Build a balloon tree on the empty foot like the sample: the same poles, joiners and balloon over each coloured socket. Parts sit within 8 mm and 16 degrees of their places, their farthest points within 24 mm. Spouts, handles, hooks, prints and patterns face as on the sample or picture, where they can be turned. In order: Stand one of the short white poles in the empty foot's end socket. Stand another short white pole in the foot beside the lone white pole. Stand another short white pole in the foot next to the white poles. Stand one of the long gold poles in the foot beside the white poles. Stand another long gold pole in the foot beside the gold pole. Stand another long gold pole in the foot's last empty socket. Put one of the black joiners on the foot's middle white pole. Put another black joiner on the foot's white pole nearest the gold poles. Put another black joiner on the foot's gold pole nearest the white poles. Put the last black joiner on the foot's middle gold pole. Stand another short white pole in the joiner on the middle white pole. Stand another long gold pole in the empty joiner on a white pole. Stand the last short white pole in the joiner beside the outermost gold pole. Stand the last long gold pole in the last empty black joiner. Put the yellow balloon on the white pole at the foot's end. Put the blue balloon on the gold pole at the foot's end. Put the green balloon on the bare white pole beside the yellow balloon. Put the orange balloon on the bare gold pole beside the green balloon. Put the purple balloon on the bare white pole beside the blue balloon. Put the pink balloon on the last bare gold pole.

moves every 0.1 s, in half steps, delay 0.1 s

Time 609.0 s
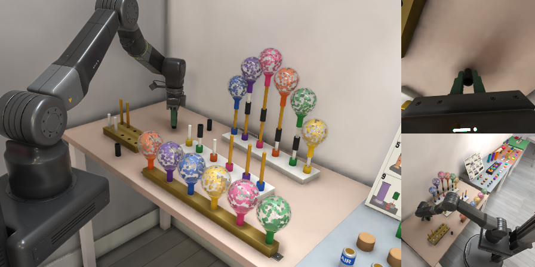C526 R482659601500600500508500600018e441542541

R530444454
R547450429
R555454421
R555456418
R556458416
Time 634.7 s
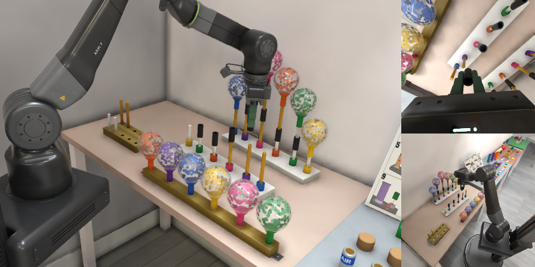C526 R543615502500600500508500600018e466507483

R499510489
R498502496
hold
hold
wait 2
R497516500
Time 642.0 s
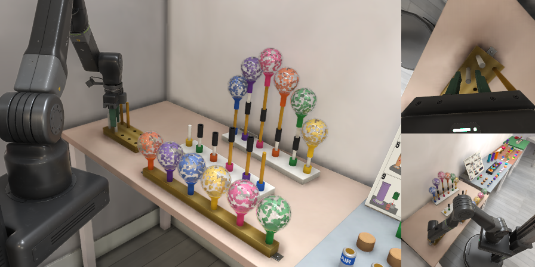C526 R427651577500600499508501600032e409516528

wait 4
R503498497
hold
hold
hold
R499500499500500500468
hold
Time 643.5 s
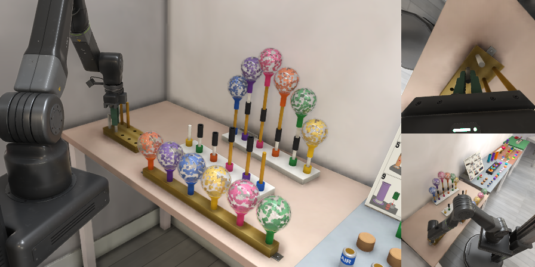C526 R427651577500600499508501600010e409516528

R500476497
R507460495
R516448491
R543444479
R572452468
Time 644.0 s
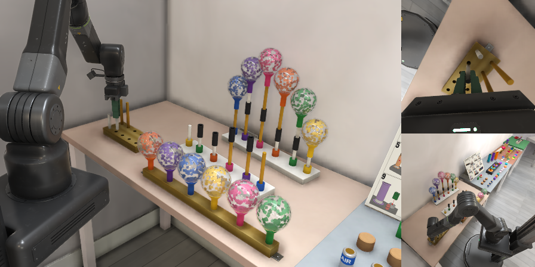C526 R430642576500600500508500600010e410511523

R591460461
R597464458
R597464458
R597464458
R597464461
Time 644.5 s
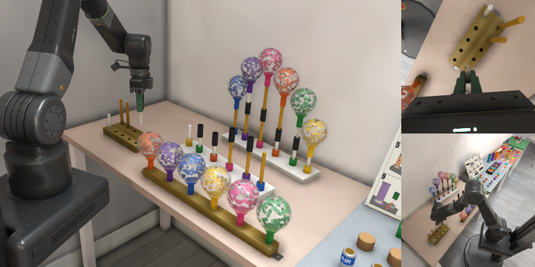C526 R456631565499600500508500600010e422504513

R597466461
R597464461
R596464459
R596466459
R596466459
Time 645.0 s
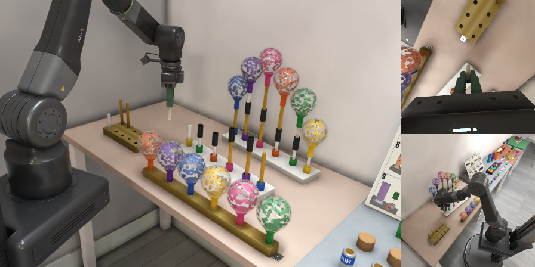C526 R483621555499600500508500600010e434502504

R594468461
R587472463
R568482472
R540498482
R519506490
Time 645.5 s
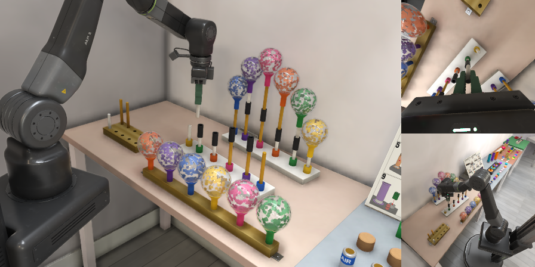C526 R505615546499600500508500600010e445503499

hold
R499500499
hold
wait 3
R497500500
hold
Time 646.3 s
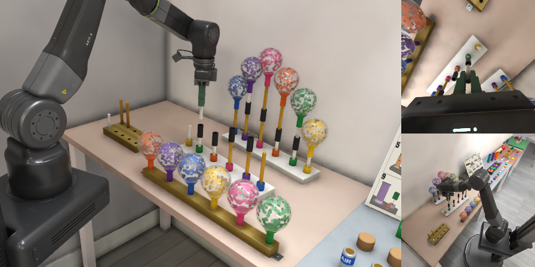C526 R507616545500600500508500600010e447504499

R496498499
hold
hold
R500510500
R501520499
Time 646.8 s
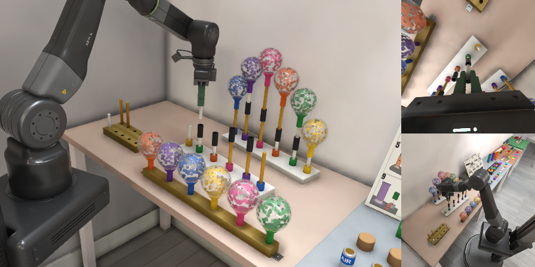C526 R507616545500600500508500600010e447503499

R501522499
R499516499
R499512499
R499512499
R499514499
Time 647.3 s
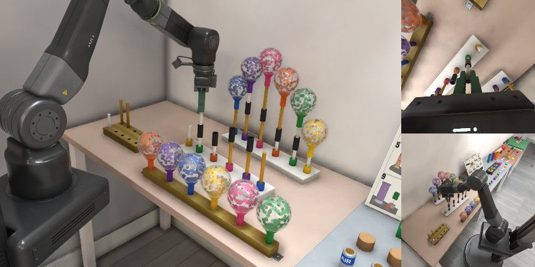C526 R507622545500600500508500600010e449506501

R499518499
R497522497
R497526497
R497528497
R499530499
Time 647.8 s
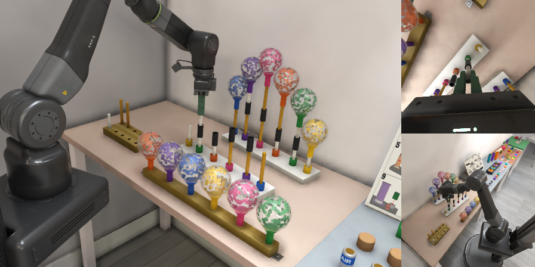C526 R507625545500600500508500600010e450507503

R499528499
R497526497
R497524497
R497526497
hold
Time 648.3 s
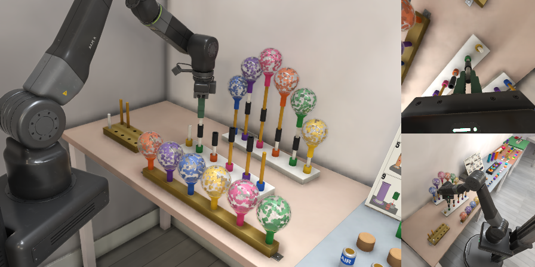C526 R507627545500600500508500600010e450508504

R499528499
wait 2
R497520497
R497512497
R497504497
R497498497
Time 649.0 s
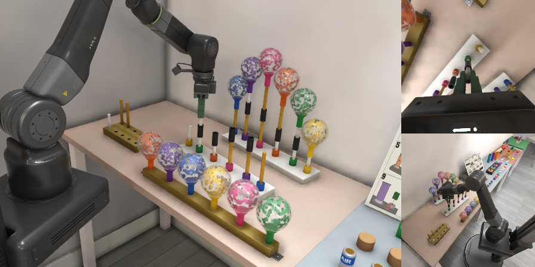C526 R507627545500600500508500600010e450508503

R497496497
hold
hold
R497496497500500500520
hold
hold
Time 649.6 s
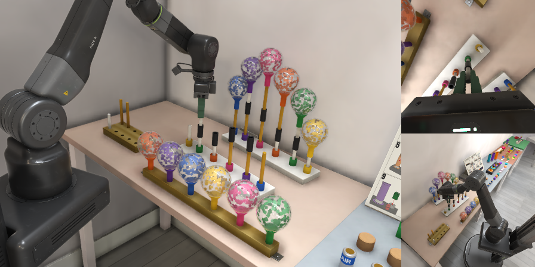C526 R507627545500600500508500600010e450507503

R497496500
hold
hold
R499490499
R499474499
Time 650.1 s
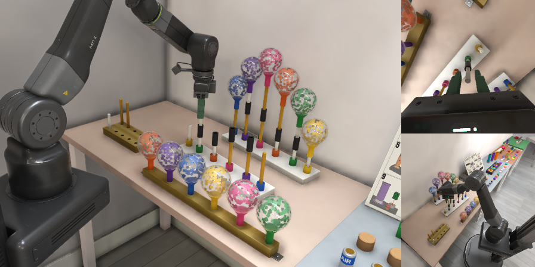C526 R507626545500600500508500600030e450507503

R487458502
R469450510
R443462524500502500500
R420488541
R407508553500500500503
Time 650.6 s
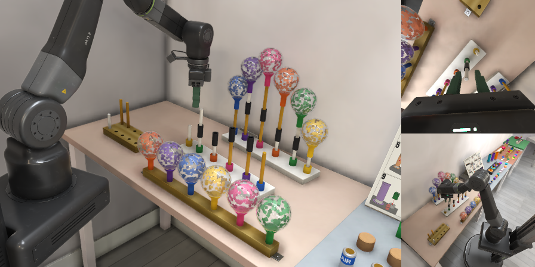C526 R500617548500600500508500600030e443502500

R404514556
R404516556501500501505
R407518556
R407520556500500500503
R407518556
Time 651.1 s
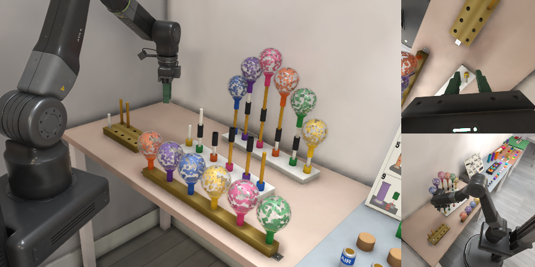C526 R475620563500600500509500600035e431502507

R408518557
R408520557
R407522556
R407522556
R425532545
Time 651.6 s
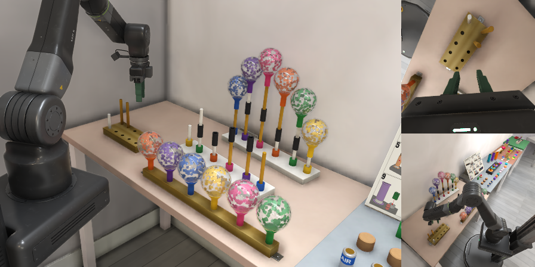C526 R449626580501600500509500600038e419506517

R455548527
R479552511
R493542502501498501500
R499526499
hold
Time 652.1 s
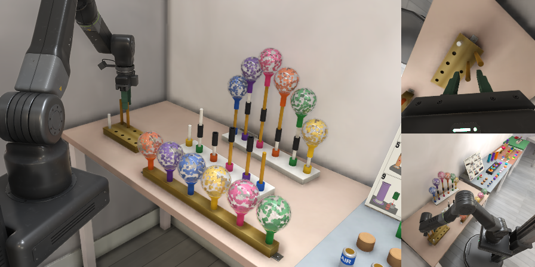C526 R437637587500600500508500600038e414513526

hold
hold
hold
R503500497
hold
R503498497
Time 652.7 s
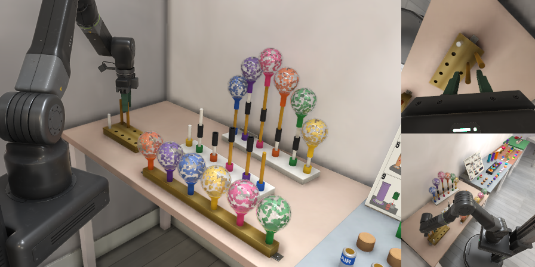C526 R437639587500600500508500600038e414514526

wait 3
R500500497500500500462
hold
hold
R500498500
hold
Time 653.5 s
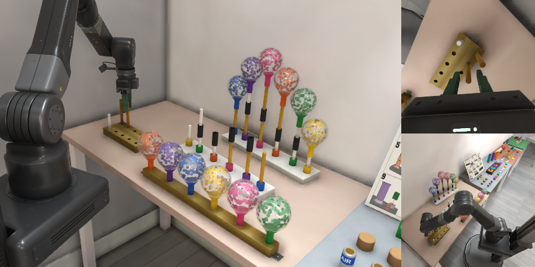C526 R437640587500600500508500600038e414514526

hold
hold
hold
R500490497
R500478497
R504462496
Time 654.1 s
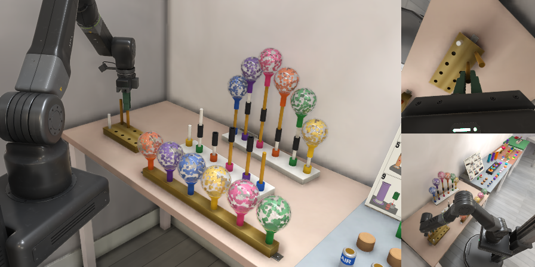C526 R437639587500600500508500600010e414514526

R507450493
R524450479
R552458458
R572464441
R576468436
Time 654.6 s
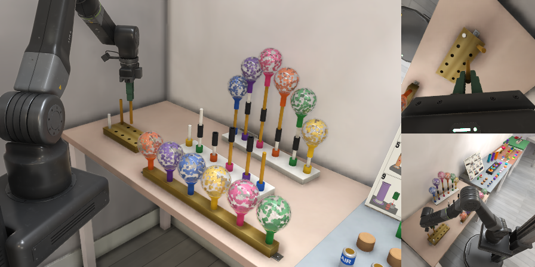C526 R443627582500600500508500600011e417507518

R577470438
R577470438
R577470438
R576470436
R577470438
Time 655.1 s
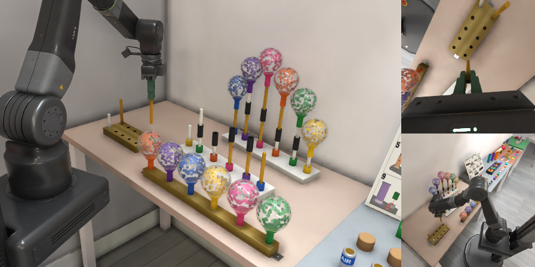C526 R465619565500600500508500600010e426500506

R577470438
R577470438
R577470438
R576470439
R579470442
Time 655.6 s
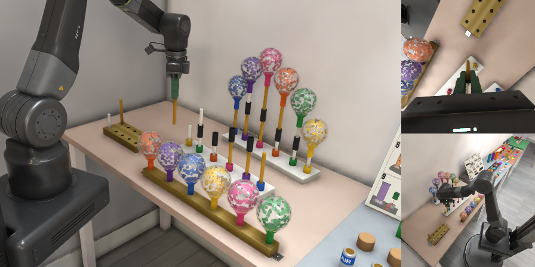C526 R487611548500600500508500600010e434497496

R582472445
R584472449
R581474457
R576478463
R559490473
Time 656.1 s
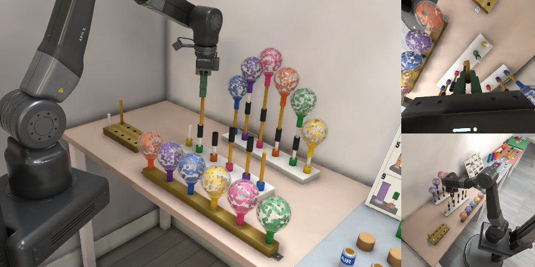C526 R510604534500600500508500600010e444498490

R536504484
R515508492
hold
hold
hold
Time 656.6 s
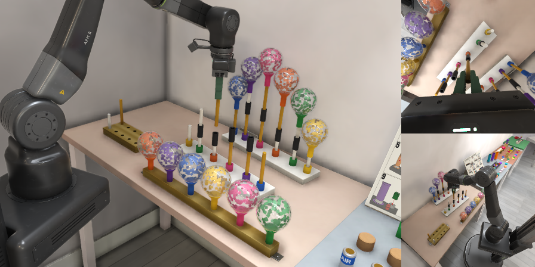C526 R519604530500600500508500600010e449500490

hold
hold
hold
R494498500
hold
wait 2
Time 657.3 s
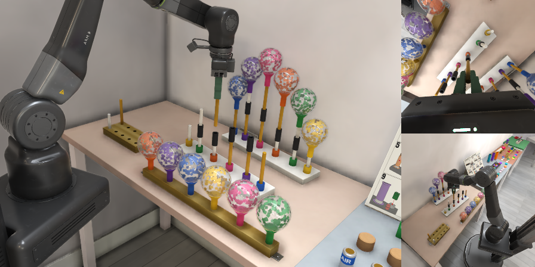C526 R519604530500600500508500600010e449500490

R499512499
R500524497
R500524497
R499518499
R496514499
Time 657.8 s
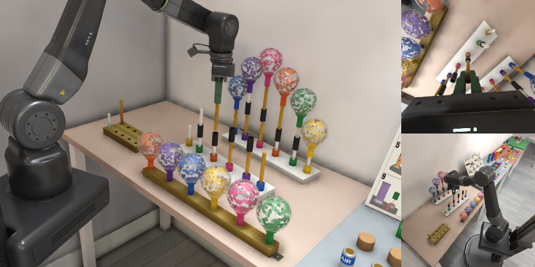C526 R519608530500600500508500600010e450501491

R497514500
R499514499
R499516499
R497520497
R497524497
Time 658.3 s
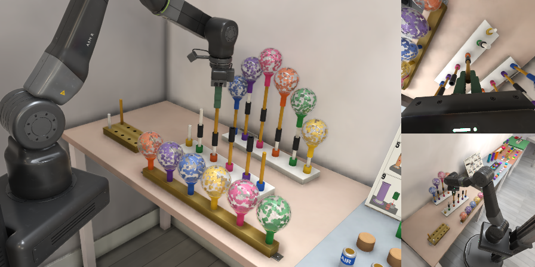C526 R519612530500600500508500600010e452502492

R497524497
R496522499
R496520499
R497520497
R499524499
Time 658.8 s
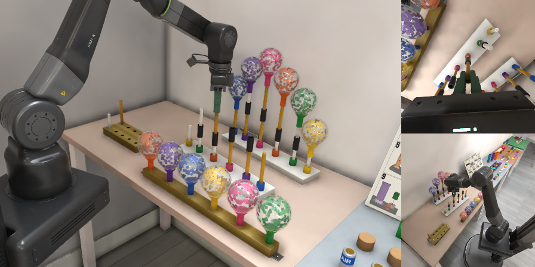C526 R519615530500600500508500600010e453503493

R499526499
R497528500
hold
hold
R499522499
R499514499
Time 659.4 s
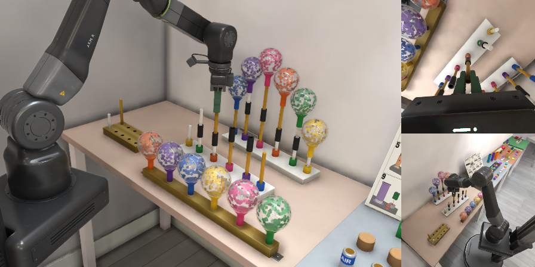C526 R519615530501600500508500600010e453503493

R499506499
R499498499
hold
R496496499
hold
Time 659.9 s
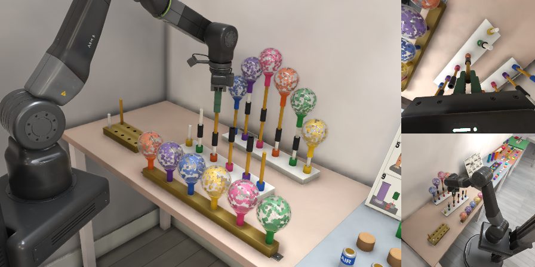C526 R519615530500600500508500600010e453503493

hold
R499496499501500501520
hold
hold
hold
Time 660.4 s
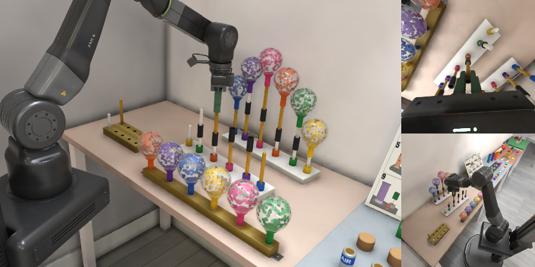C526 R519615530500600500508500600010e453503493

hold
hold
R496498499
R496482499
R494464500
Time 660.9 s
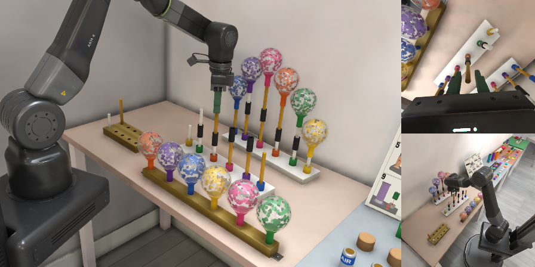C526 R519614530499600500508500600030e453503493

R479456505
R457460515
R431484529499498499500
R412512542500496500500
R405526549500496500500
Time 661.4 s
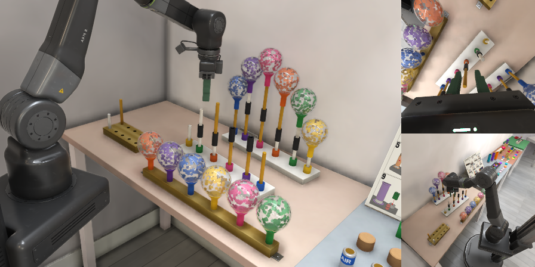C526 R508607535500600500507500600030e445498490

R405532549500496500500
R405534549500496500500
R406534550501494501500
R406534550501494501500
R406534550500496500500
